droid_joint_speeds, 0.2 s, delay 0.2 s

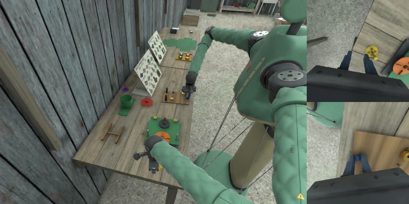R joints 71 63 -116 131 53 -66 -39, 449 -273 23, 0 0 -100, 88 47 0, 19. L joints 68 80 -93 119 74 -70 53, 571 479 121, 0 -1 -100, 19 -98 1, 36. Torso joints 811. Base. Camera 484 890 944, 17 -73 -66, -97 -24 2

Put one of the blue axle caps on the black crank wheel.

[0.04, 0.01, 0.03, 0.05, 0.05, -0.05, 0.00, 1.00, 0.00, 0.00, 0.00, 0.00, 0.00, 0.00, 0.00, 0.67, 0.000, 0.000, 0.000, 0.00]
